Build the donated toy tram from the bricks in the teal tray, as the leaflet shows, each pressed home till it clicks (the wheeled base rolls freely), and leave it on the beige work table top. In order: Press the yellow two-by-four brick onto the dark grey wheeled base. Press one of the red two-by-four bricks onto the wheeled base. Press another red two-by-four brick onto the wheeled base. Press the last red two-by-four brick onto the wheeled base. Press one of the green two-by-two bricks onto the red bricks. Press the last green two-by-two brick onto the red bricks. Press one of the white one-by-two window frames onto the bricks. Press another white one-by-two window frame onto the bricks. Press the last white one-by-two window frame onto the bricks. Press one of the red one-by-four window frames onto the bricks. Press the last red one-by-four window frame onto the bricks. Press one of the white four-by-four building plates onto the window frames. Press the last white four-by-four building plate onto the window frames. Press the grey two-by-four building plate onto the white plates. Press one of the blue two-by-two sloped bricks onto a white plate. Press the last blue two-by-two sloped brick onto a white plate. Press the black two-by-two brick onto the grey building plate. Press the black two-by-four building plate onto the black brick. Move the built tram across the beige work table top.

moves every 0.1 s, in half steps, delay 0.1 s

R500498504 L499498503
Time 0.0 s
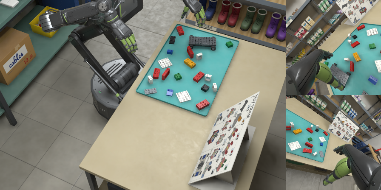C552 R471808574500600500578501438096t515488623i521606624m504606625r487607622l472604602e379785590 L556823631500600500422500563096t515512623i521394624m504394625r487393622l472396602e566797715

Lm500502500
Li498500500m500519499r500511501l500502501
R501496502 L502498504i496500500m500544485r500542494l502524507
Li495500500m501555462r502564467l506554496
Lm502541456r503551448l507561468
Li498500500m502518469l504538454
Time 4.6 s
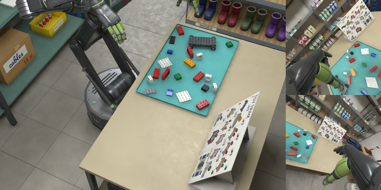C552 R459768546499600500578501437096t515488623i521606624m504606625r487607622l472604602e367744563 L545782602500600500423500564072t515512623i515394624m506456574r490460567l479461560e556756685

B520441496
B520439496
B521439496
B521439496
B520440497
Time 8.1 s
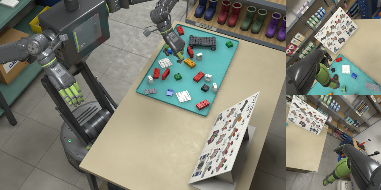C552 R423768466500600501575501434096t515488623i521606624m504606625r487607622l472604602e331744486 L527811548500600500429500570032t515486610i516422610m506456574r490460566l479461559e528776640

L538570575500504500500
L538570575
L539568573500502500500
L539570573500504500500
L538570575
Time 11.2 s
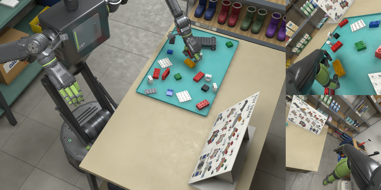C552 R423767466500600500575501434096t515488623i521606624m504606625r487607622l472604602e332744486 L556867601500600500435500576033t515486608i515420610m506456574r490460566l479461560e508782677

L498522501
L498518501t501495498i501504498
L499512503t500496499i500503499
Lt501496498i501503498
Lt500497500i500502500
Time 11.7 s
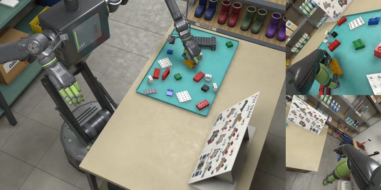C552 R423767466500600500575501434096t515488623i521606624m504606625r487607622l472604602e332744486 L555872600500600500435500576030t516484607i516422608m506456574r490460566l479461560e509784675

Lt500494499i501506499m500500497r500500497l500500498
Lt500491499i501510498l500500497
L500498500m500500497r500500497
L500496500t501490498i502511497m500500497r500500497l501500497
L500488500i502511496m500500497
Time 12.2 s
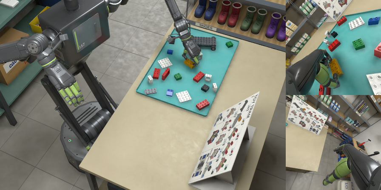C552 R423767466500600500575501434096t515488623i521606624m504606625r487607622l472604602e332744486 L555872600500600500435500576030t516484608i516422608m506456571r490460563l479461557e509784675

L501464502t501489497m500500497r500500497l501499498
L501444508500504500500t500489497m500500497r500500497l500500498
L510442524500514500500
L519450542500524500500m500500497r499499497l500500498
L528460551500530500500
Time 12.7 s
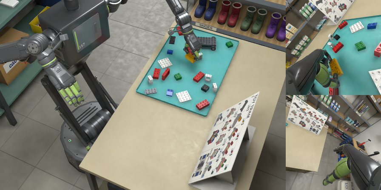C552 R423767466500600500575501434096t515488623i521606624m504606625r487607622l472604602e332744486 L557862604500600500440500580029t516483608i516422608m506456566r491460559l479461553e506780679

L529478555498534501500t500490497i501510497m500500497l500499499
L530492557498536501500
L532498562500538500500
L539500573500546500500t500491497m500499499r500499499l500499499
L543500584500552500500
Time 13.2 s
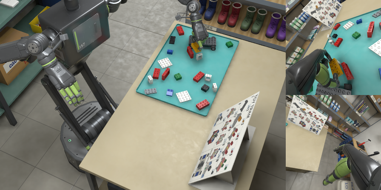C552 R423767466500600500575501434096t515488623i521606624m504606625r487607622l472604602e332744486 L566858620499600500469499595029t516483608i516422608m506456563r490459557l479460552e504779681

L546500585499554498500
L542500580499550498500r500498499l500499499
L531508559500538500500e544522449
L516516534500522500500
L508510514502510499500
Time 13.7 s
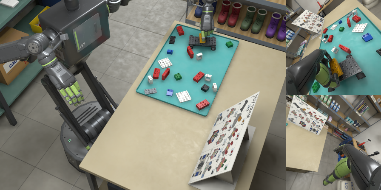C552 R423767466500600500575501434096t515488623i521606624m504606625r487607622l472604602e332744486 L577860639500600499510501600030t516483608i516422608m506455562r490457556l478458550e513784671

hold
hold
hold
hold
hold
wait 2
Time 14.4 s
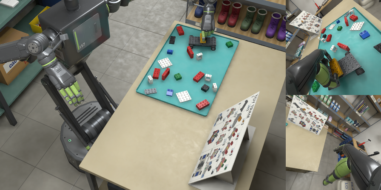C552 R423767466499600500575501434096t515488623i521606624m504606625r487607622l472604602e332744486 L577861640500600500512500599030t516483608i516422608m506455562r490457556l478458550e515786668

hold
L496502502500506500500
L497508503501510502500
L499510503
L500508500
L499504503502500499500
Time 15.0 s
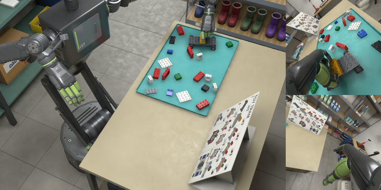C552 R423767466499600500575501434096t515488623i521606624m504606625r487607622l472604602e332744486 L577863641499600500516500599030t516483608i516422608m506455562r490457556l478458550e517787666

L499502503t499493498i501508498
L497504503t500498499i501503499
L496506502t500501500i500499502
L498512501
L500518500t500501501
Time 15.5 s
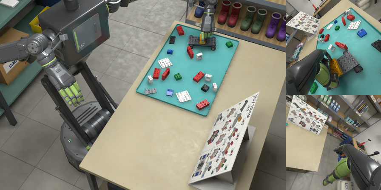C552 R423767466500600500575501434096t515488623i521606624m504606625r487607622l472604602e332744486 L577864641499600500516500599030t516483607i516421608m506455562r490457556l478458550e517788665

L498528501
L498536501t500501501
L499534503i499499503
L498532501i499499504
Lt500502502
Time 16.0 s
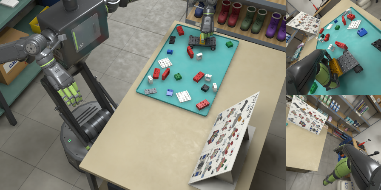C552 R421768466500600500575500434096t515488623i521606624m504606625r487607622l472604602e332744486 L577865641500600500515500599030t516483607i516421607m506455562r490457556l478458550e518789664

Li499498505
Li499498505
Li499497505
L499532503t500505505i499493510
L499520503t499506505
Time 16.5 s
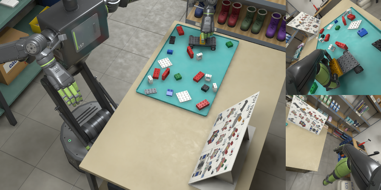C552 R422767466500600500575500434096t515488623i521606624m504606625r487607622l472604602e332744486 L577865640500600499515501599031t516484607i516422608m506455562r490457556l478458550e518789664

L499506503t499506506i498491511
L502506504t499506504
L501508502t500501500i499489505
L499508498t500498498i499489503
L499506498504502500500i500489502
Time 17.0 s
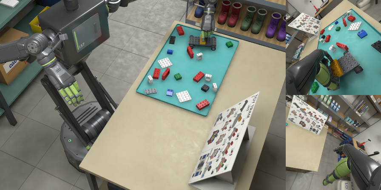C552 R422767466500600500575500434096t515488623i521606624m504606625r487607622l472604602e332744486 L577862641499600499516501599038t515490613i515421617m506455562r490457556l478458550e517788665

L499492498t500498499i499489501
L496480500t500498498i500496496m500501511r500503510l501503508
L479480517502492499500t500498498i500505494m500501512r500503511l501503509
L455490538500484500500i501508493
L437502556499478498500t500498500i501504501m500500503r500500503
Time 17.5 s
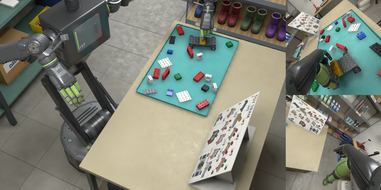C552 R423767466499600500575501434096t515488623i521606624m504606625r487607622l472604602e332744486 L574860643499600501513499599035t515487610i515416614m506456573r490460565l479461558e514785669

L428510562499476498500t500500499i500502498
L425514565500474500500t500499500i500503499
L427514565498474501500t500496500i500506497m500500498r500500498l500499498
L429514564497476499500t500501500i500500498m500500501r499500500l500500501e432474545
L432516560499478498500m500500501r500500501l500500501e431488542
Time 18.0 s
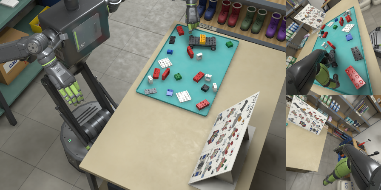C552 R423767466500600500575501434096t515488623i521606624m504606625r487607622l472604602e332744486 L556863661500600500490500600029t515484609i515423611m506456573r490460565l479461558e497776686

L447520544500482500500r500500501e444506532
L466522527500488500500t500501500e466512518
L487516510e490512506
hold
hold
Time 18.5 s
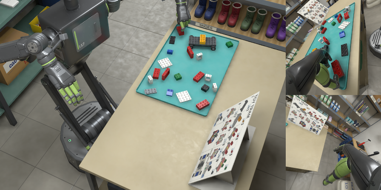C552 R422767466500600500575500434096t515488623i521606624m504606625r487607622l472604602e332744485 L546868669500600499479501598033t515486609i515420610m506456574r490460566l478461560e485776693

L499496498
hold
hold
hold
hold
hold
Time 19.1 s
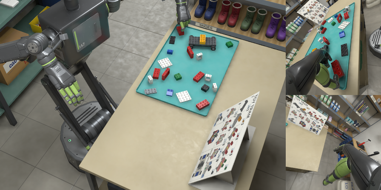C552 R423767466500600500575501434096t515488623i521606624m504606625r487607622l472604602e332744486 L546868669500600500479500598033t515486609i515420610m506456574r490460566l478461560e485776693

L501508497
L501518497500498500500
L501520497e506516500
L501514497t501496497i501504498e501516502
L499508498t500497499i500503499m500500499l501500499e501510502
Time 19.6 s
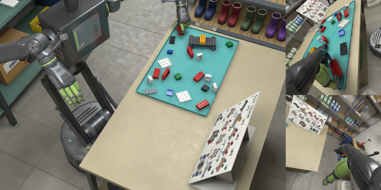C552 R423767466500600500575501434096t515488623i521606624m504606625r487607622l472604602e332744486 L547872669500600500478501598033t515486609i515420610m506456574r490460566l478461560e486778693

Lt501497498i501504498m500500499l501500500e502504499
Lt500498500i500502500
Lt501494500i501506499m500500497r500500497l500500498
Lt500490499i501509498
Lm500500497r500500497l501500497
L499496498m500500497r500500497l501499497
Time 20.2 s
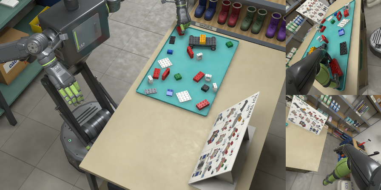C552 R423767466500600500575501434096t515488623i521606624m504606625r487607622l472604602e332744486 L547872669500600500478500598030t516484608i516422609m506456571r490460564l479461558e486779693

L501490497i501510497m500500497r500500497
L506468493500502500500m500500497r500500497l500500498
L511446485500506500500m500500497r500500497l500500498
L529444460500514500500
L546454433500522500500m500500497r500499497l500499498
